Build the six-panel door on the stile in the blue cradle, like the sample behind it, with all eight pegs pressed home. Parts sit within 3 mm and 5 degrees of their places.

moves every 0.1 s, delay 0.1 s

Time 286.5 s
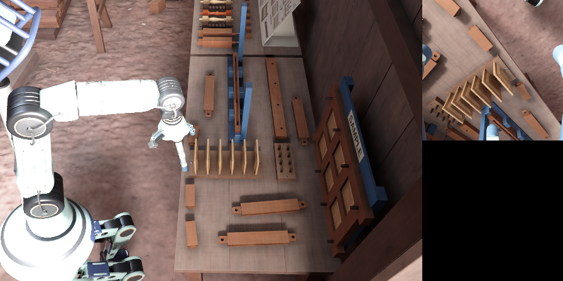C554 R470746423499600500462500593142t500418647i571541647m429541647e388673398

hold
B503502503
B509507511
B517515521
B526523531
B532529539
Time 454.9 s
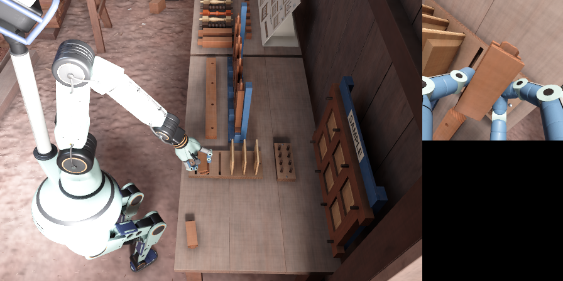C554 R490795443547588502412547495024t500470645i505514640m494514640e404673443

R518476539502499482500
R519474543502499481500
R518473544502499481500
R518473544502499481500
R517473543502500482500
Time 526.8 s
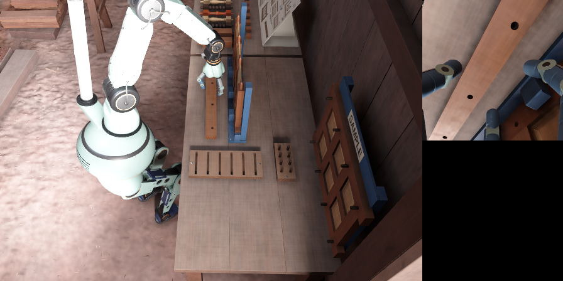C554 R501804549500600500600500501080t500452647i541524647m459524646e445680523

R500522500
R500524500499500500500
R500519500
R500513500
hold
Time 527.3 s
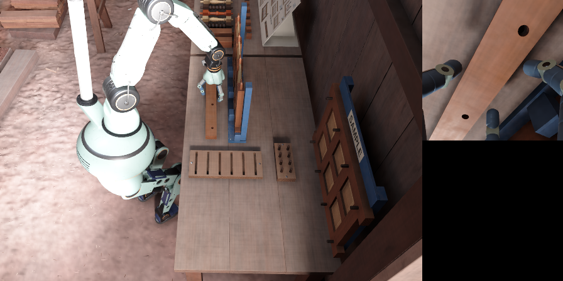C554 R501815549499600499600501501080t500452647i541524647m459524646e452684527

R499502500
hold
R500500500t500511500i490494500m510494500
Rt500508499i490494499m510494499
Rt500504500i497498500m503498500
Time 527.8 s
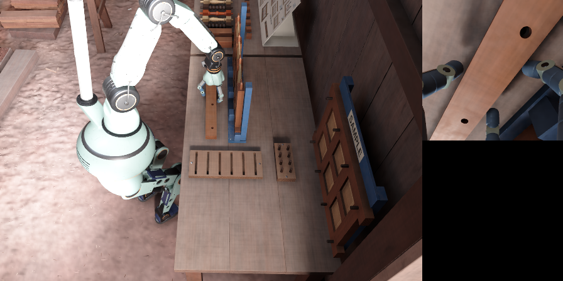C554 R500816549500600499600500501071t500457647i538522647m462522647e453684527

Ri496498500m504498500
Rt500514497i485491496m515491496
Rt500527492i469482487m530482487
Rt500535486i463478479m537478479
Rt500530489i478481487m522481487
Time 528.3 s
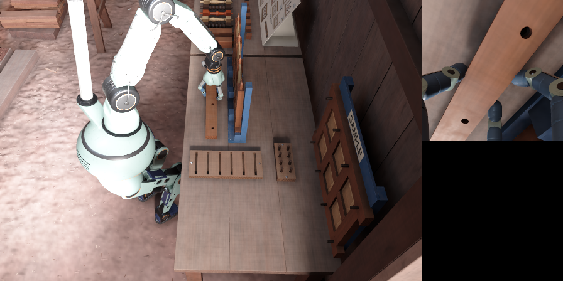C554 R501816549500600499600500501047t500460646i520518643m479518643e453684527

Rt500536485i488480491m512480491
Rt500534487i487482491m512483491
Ri487482490
Rm513482490
hold
hold
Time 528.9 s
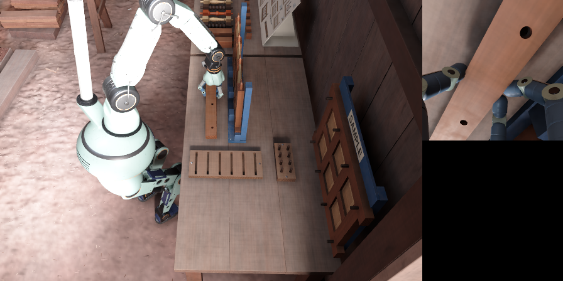C554 R501816549500600499600500501037t500460646i510517640m490517640e453684527

R500487500
R497475500500498500500
R487469500500492503500
R478470500499487506500
R474474501499484508500
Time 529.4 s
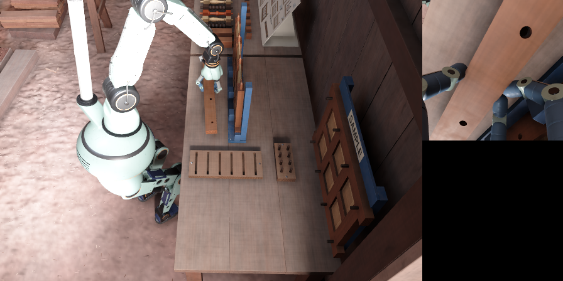C554 R497806549497600499600503509036t500459646i509517640m491516639e447681525

R473480500499483508500
R474483500499482508500
R475484501500482508500
R477485501500483508500
R478485500500483508500
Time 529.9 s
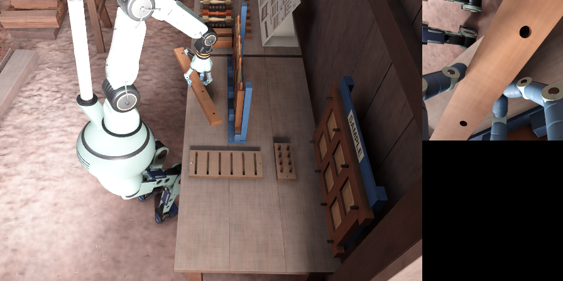C554 R482796549484599495590517540036t500460646i509517640m491517639e437676521

R478485500501483508500
R479485501502483508500
R480486501502483508500
R481486501501483507500
R482485502502483507500
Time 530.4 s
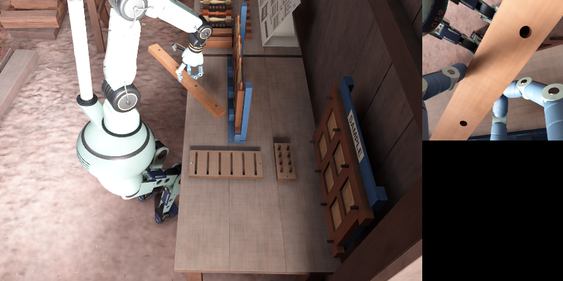C554 R471789549473596490569526567036t500460646i509517640m491517639e431674518

R483485502502483507500
R485485502502483507500
R486485503502483507500
R488485504503482507500
R489485504503482506500
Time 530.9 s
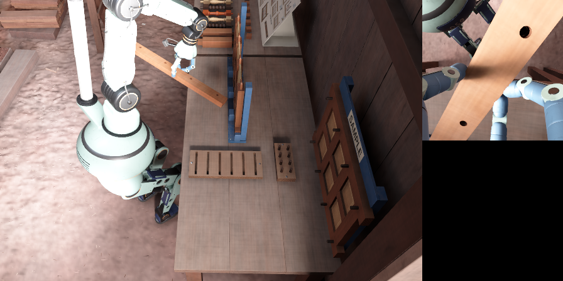C554 R462781550466593484540530586036t500460646i509517640m491517639e428673516

R491485505503483506500
R493485507503483506500
R494484508503482505500
R495484509503482505500
R497485509503482504500
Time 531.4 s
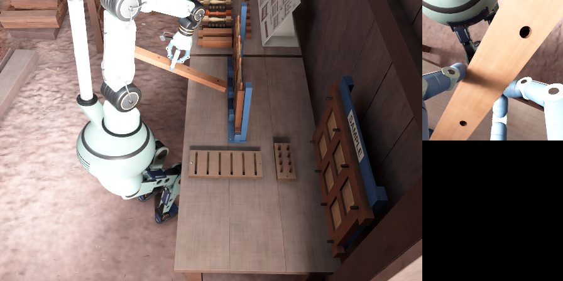C554 R457772554463590477506527596036t500460646i509517640m491517639e426673515

R499486510502482503500
R500486512502482503500
R501486513502482503500
R503486513502482502500
R504487514501482500500
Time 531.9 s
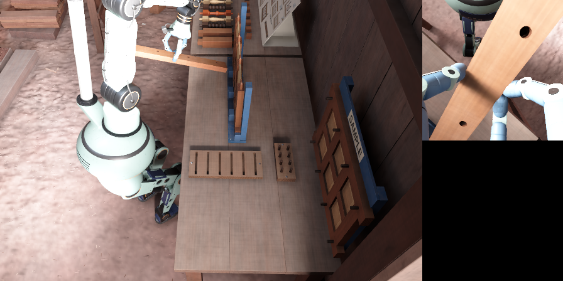C554 R457765560467589469472522593036t500460646i509517640m491517639e427673517

R505488515500482499500
R506489516500482498500
R507490516499482496500
R508491515498482495500
R509492515498483493500
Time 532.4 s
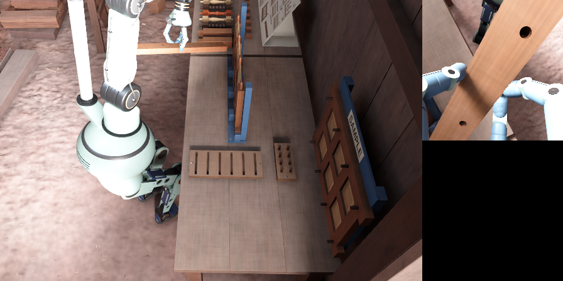C554 R461759568483590460443524578036t500460646i509517640m491516639e429674521

R510493514498484492500
R510494514497485491500
R511495513497485489500
R512495513497486488500
R512495512497486487500
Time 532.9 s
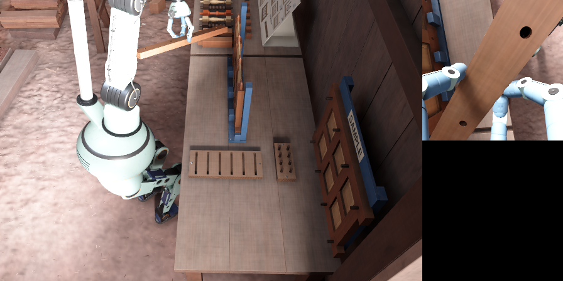C554 R468756575512588455427539557036t500460646i509517640m491517639e430676525

R512495511497487486500
R512494511497488486500
R513493512497489486500
R513493513498489485500
R513493513498489485500
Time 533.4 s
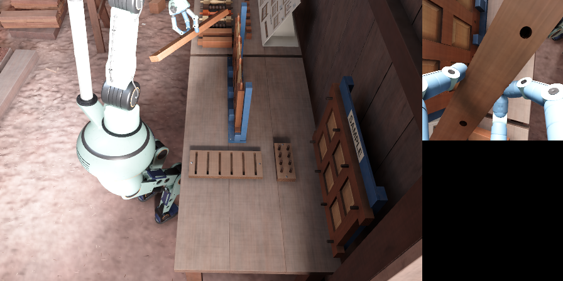C554 R476753582544579456429560537036t500460646i509517640m491517639e428676528

R513492512498489485500
R514491513498489484500
R514491514498489484500
R514491514498490484500
R514490515498490484500
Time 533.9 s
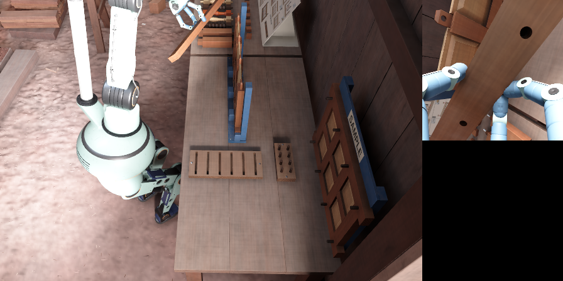C554 R484748590572560466443580521036t500460646i509517640m491517639e427677531

R514490515498490484500
R514490516498490484500
R514490515498491484500
R515491515498491483500
R515491516498491483500
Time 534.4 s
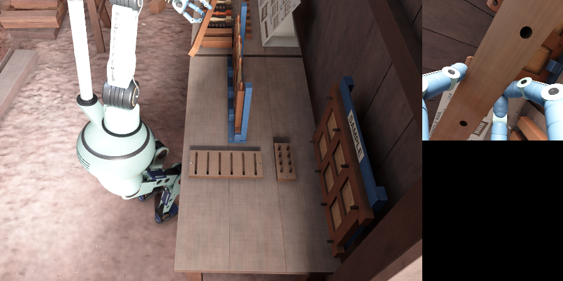C554 R493742599592535479467594510036t500460646i509517640m491517639e427678535

R515492515498491484500
R516493515497491483500
R516494514497492483500
R515496512497493485500
R513498509497494488500
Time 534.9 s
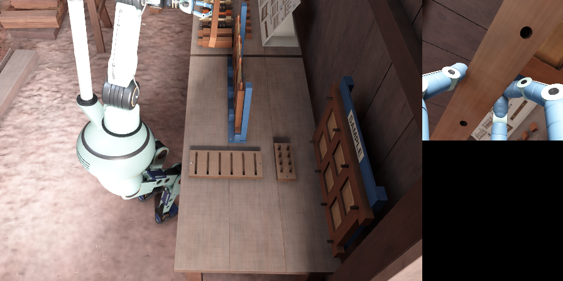C554 R501738607600504494496600502036t500460646i509517640m491517639e429682542

R507499505498496493500
hold
hold
R500500500
hold
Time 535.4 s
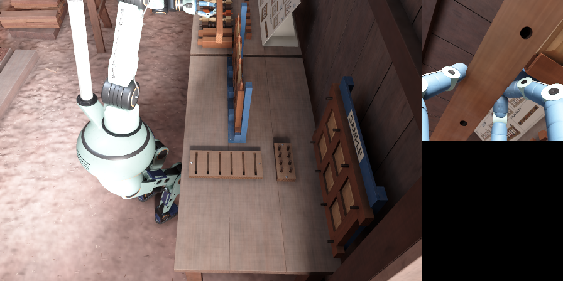C554 R504737609600496499504600500036t500460646i509517640m491517639e431683545

R503500501500499498500
R505499502499498496500
hold
hold
R500499500
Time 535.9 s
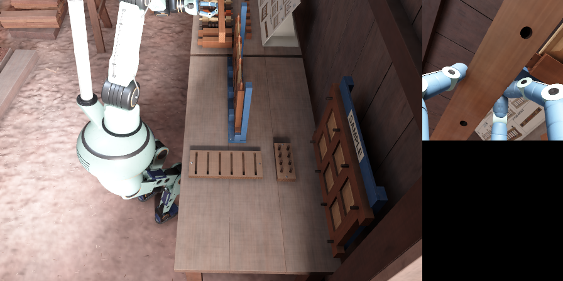C554 R505737610600492501508600499036t500460646i509517640m491517639e432684546

hold
hold
hold
B499498500
B495495500
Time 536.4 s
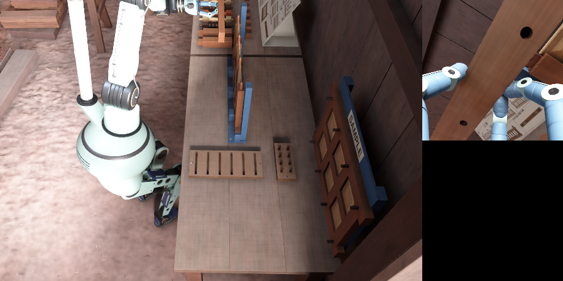C554 R506737610600492501508600499036t500460646i509517640m491517639e432684546

B491489500
B487483500
B483478500
B479474500
B476470500
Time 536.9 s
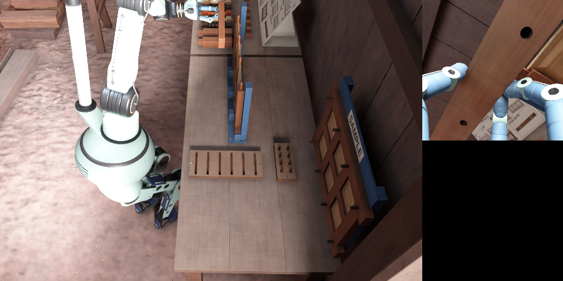C554 R506737600600492500508600499036t500460646i509517640m491517639e432684537

B473467500
B472466500
B471465500
B471464500
B472465500
